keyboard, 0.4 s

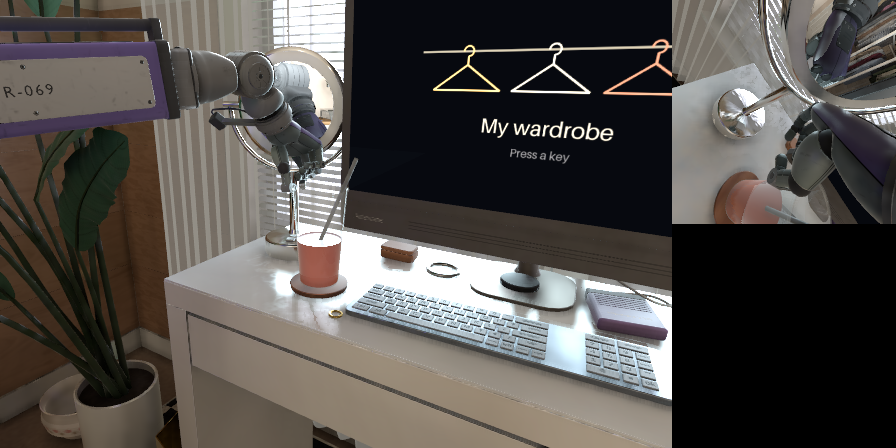R -63 184 777, 22 96 -15, 38 5 92, 8, tips 17 28 104, 18 67 105, 6 36 87, -9 32 78, -18 32 70. Camera 335, 1 30 95, 100 -2 0

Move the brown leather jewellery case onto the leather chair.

> d17 f73 w12 e1 l8
